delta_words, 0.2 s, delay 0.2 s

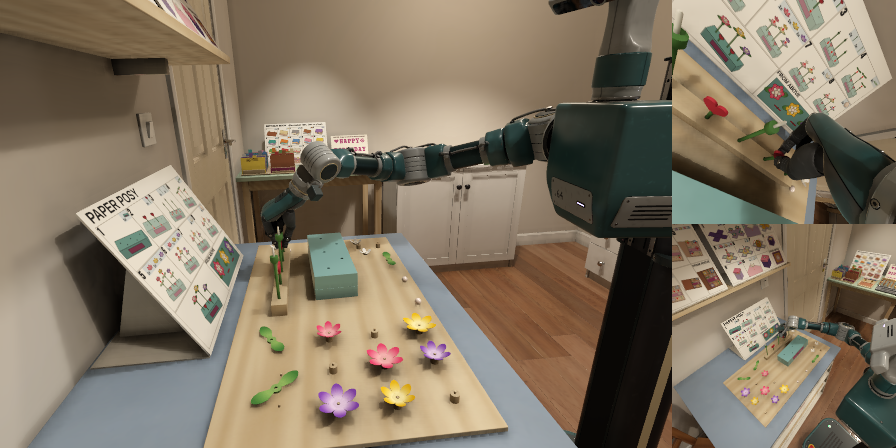R -143 322 817, -2 98 20, -100 0 -10, 0, tips 15 39 125, 16 54 126, 6 44 67, -10 40 59, -21 39 54. Base. Camera 404, -1 32 95, 100 3 0

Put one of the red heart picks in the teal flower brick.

R right 9 up 45 near 4 tipaway 0 open 1t501508498i501492498m500501497r499501499l500501499
